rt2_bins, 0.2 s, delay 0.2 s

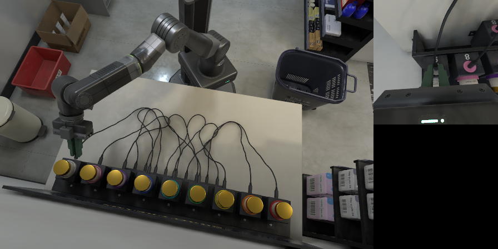R 339 -746 151, 55 -43 -72, 62 78 0, 11. Base. Camera 662 -495 882, -30 17 -94, 47 88 1

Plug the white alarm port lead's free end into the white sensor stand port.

0 125 128 129 128 128 128 254 128 128 128
